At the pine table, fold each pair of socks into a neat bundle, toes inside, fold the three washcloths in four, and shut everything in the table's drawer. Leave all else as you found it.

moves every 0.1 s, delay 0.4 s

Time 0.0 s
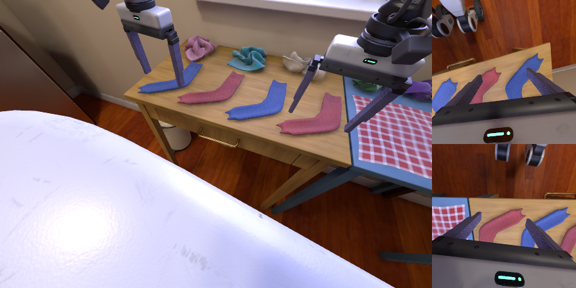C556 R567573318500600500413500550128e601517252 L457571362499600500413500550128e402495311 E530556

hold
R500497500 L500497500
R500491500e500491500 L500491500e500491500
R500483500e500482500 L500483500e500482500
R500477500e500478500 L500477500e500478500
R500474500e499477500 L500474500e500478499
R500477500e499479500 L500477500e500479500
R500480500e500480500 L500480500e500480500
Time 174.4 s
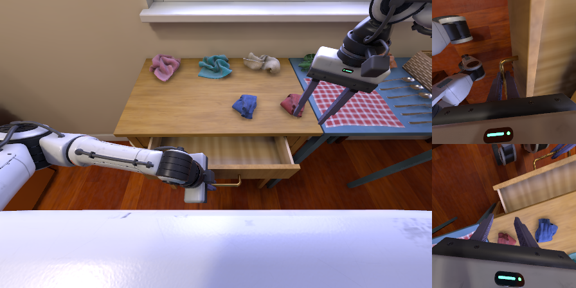C558 R568584325500600500411500546060e620516272 L496636289527596512500487599011e403564289 E500558

L499501482495502501500
L498501484495502501500
L498501488
hold
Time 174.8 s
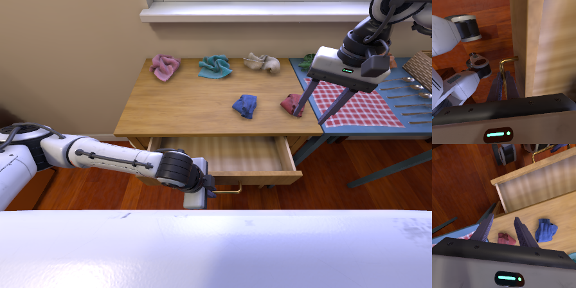C558 R568584325500600500411500546060e621516272 L496636283527596505500495600011e404565288 E500558

hold
hold
L498501493498502501500
L498501490497502501500
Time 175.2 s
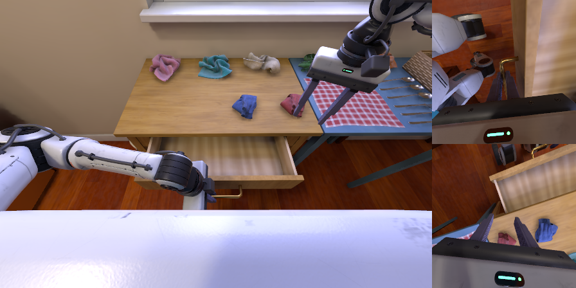C558 R568584325500600500411500546060e620516272 L496636279527596502500498600011e404566288 E500558

L498501488496502501500
L498501488
L498501488497502501500
L498501488496502501500
L498501488496502501500
L498501488e502498503
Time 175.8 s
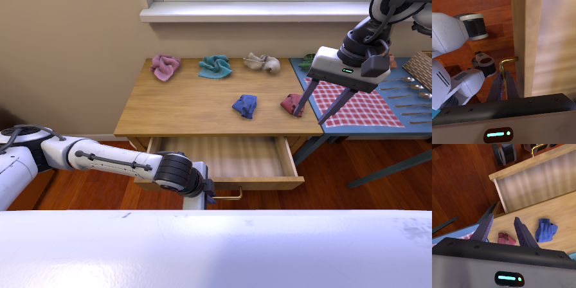C558 R568584325500600500411500546060e620516272 L496636278527596500500500600011e404566288 E500558

L498501487496502501500e502499502
L498501488e502500501
L498502488496502501500
L497502488
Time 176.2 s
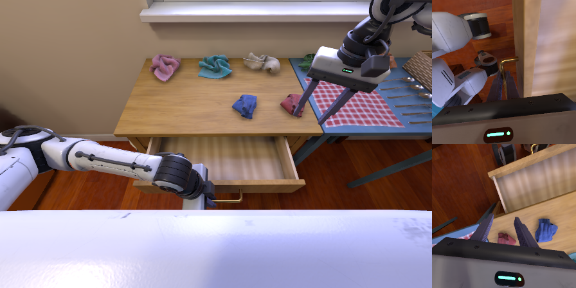C558 R568584325500600500411500546060e620516272 L496636275527596497500503600011e404567287 E500558

L497502487496502502500
L497502487496502502500
L497502487496502501500
L497502488
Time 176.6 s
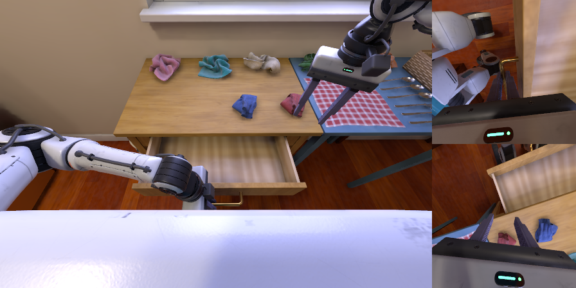C558 R568584325500600500411500546060e620515272 L496636272527596494500506600011e404566288 E500558

L497502488497502501500
L497502488496502502500
L497502487496502502500
L497502488496502501500
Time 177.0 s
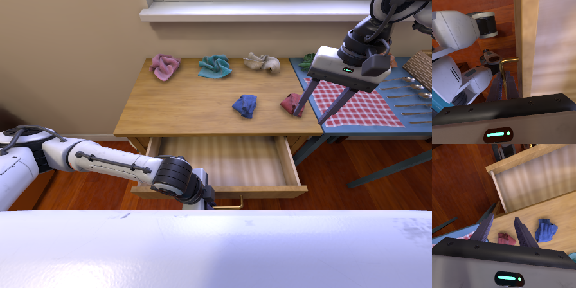C558 R568584325500600500411500546060e620515272 L496636270527596491500509600011e404567288 E500558

L497502487496502501500
L497502487
L497502487497502502500
L497502487496502502500
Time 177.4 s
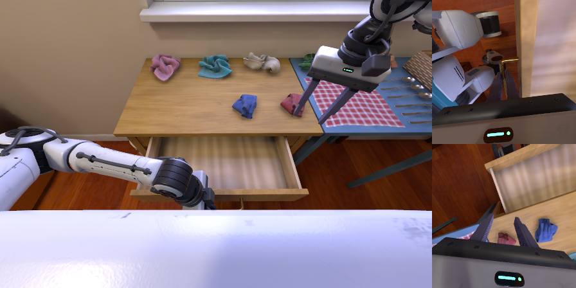C558 R568584325500600500411500546060e620515272 L496636267527596489500512599011e404567287 E500558

L497502488496502501500
L497502488496502501500
L497502488496502501500
L496502488
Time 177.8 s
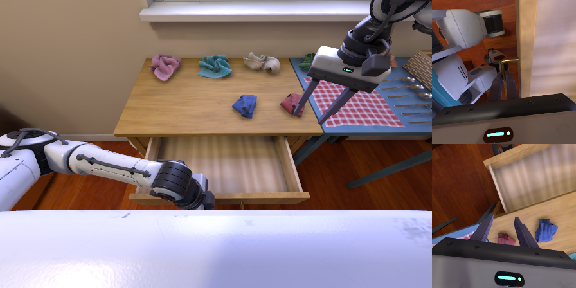C558 R568584325500600500411500546060e620515272 L496636264527595486500514599011e404568287 E500558

L496502487497502501500
L496502487496502502500
L496502487496502502500
hold
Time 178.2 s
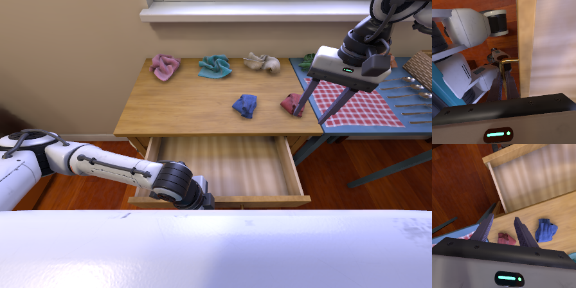C558 R568584325500600500411500546060e620515272 L496636262527595483500518598011e404569287 E500558

L496502492
hold
hold
L500500500500500500500
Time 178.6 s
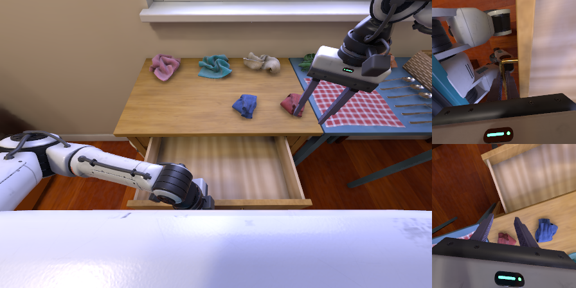C558 R568584325500600500411500546060e620515272 L496636259526594480500520598011e404569286 E500558

hold
hold
hold
L500500500500501500523
hold
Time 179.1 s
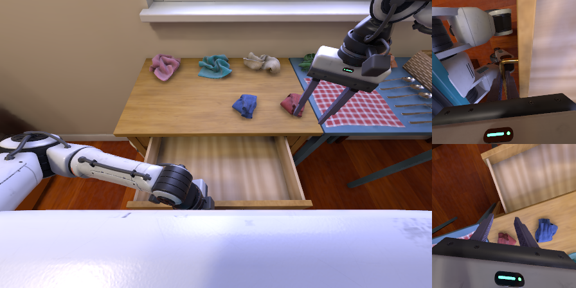C558 R568584325500600500411500546060e621515272 L496636258527594480499521598011e405570286 E500558

hold
hold
hold
hold
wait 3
